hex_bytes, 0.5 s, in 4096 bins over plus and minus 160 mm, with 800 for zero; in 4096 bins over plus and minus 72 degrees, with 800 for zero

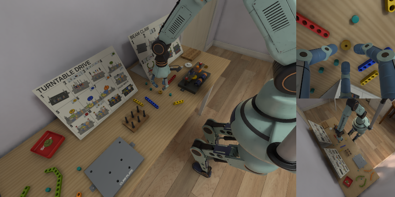R 41 570 581, 0 100 0, -55 0 -84, 34, tips 0 -25 146, 22 13 147, -22 13 147. Base. Camera 1355, -5 76 65, 100 6 0

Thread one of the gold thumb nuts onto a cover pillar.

7F78058C58028067B0C0D800800800800800800800800800800800800
